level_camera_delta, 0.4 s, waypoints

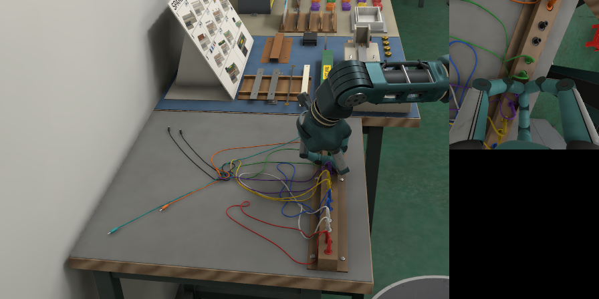R 192 648 936, 29 91 30, 94 -21 -28, 2, tips 0 -9 136, 8 5 136, -9 5 136. Base. Camera 677, -3 54 84, 100 6 0

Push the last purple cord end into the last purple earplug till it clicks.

R492501493500500501498t500504497i493496495m507496495 B500500500
